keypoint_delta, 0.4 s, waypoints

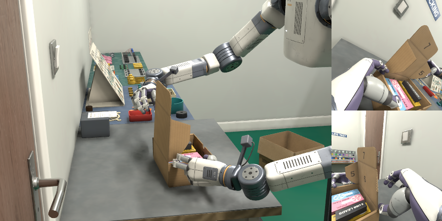R -58 426 1414, 21 66 -72, -58 -51 -63, 50, tips 13 16 124, 24 81 125, 6 80 125, -10 40 66, -22 40 60. L 67 499 1172, -24 18 95, 96 15 22, 68, tips 23 -5 123, 23 -86 126, 7 -90 125, -10 -40 66, -21 -39 60. Base. Camera 582, -1 28 96, 100 2 0

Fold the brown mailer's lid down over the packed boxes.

R539491465504500502498496496t503496501i500500500m500500500r500500500l500500500 L500510501514506501488505497t488510498i501496500m494499501r500500500l500500500 B500499500
